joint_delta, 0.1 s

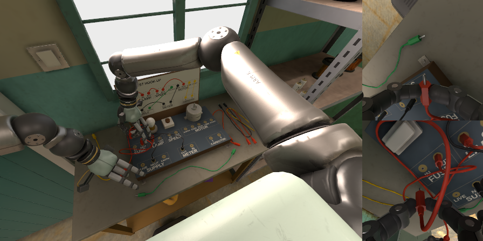R joints 101 10 -110 76 -66 29 -73, 551 22 145, -18 23 -96, -61 -79 -7, 5, tips 0 -15 144, 23 77 145, 0 8 146, -23 78 145. L joints 103 41 -116 121 -53 14 34, 395 86 116, -20 -34 -92, 69 62 -38, 6, tips 0 16 129, 23 -84 142, 0 -8 131, -23 -83 143. Torso joints 758. Base. Head -24 49. Camera 127 -31 661, 60 -27 -76, -41 -91 0

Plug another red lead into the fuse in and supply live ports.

R489453473476485464552495t500527485i500500500m500463473r500501500 L512546500480511576379494t500487492i500499500m500520486r500499499 B500500500
